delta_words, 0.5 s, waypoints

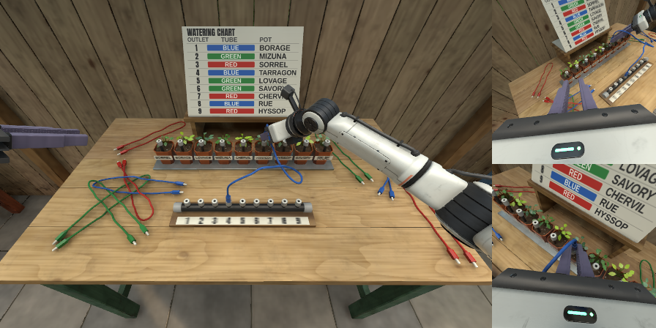R 69 424 551, -36 69 63, 87 0 50, 13. L -380 284 365, 45 56 69, 84 0 -55, 24. Base. Head 0 45. Camera 574, 0 71 70, 100 0 0

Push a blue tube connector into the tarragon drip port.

R down 9 away 1 tipaway 0 close 12 L right 0
